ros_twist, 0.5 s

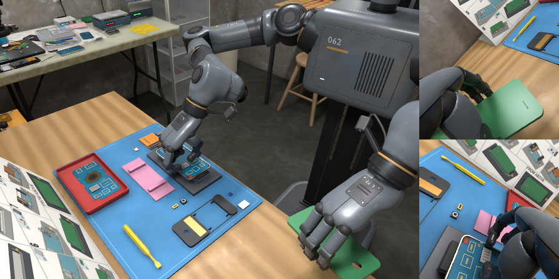R 558 -209 838, -7 2 -100, 96 -27 -7, 12, tips 16 26 108, 25 64 109, 6 45 64, -14 43 56. L 570 164 911, -1 1 -100, -94 34 1, 67, tips 17 -6 124, 28 -90 125, 6 -90 125, -16 -90 121. Camera 933 226 1355, -58 -54 -61, -67 74 -1

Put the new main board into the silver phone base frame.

right_twist: {linear: {x: 0.001, y: 0.001, z: 0.004}, angular: {x: 0.00, y: 0.00, z: 0.00}}
right_gripper: {position: 0.012}
right_thumb: {thumb_x: 0.002, thumb_y: 0.003, thumb_z: 0.000}
right_index: {index_x: 0.000, index_y: 0.000, index_z: 0.000}
right_middle: {middle_x: 0.000, middle_y: -0.001, middle_z: 0.023}
right_ring: {ring_x: 0.000, ring_y: -0.004, ring_z: 0.021}
left_twist: {linear: {x: 0.000, y: 0.000, z: 0.000}, angular: {x: 0.00, y: 0.00, z: 0.00}}
left_gripper: {position: 0.052}
left_thumb: {thumb_x: 0.000, thumb_y: 0.000, thumb_z: 0.000}
left_index: {index_x: 0.000, index_y: 0.000, index_z: 0.000}
left_middle: {middle_x: 0.000, middle_y: 0.002, middle_z: 0.000}
left_ring: {ring_x: 0.000, ring_y: 0.000, ring_z: 0.000}
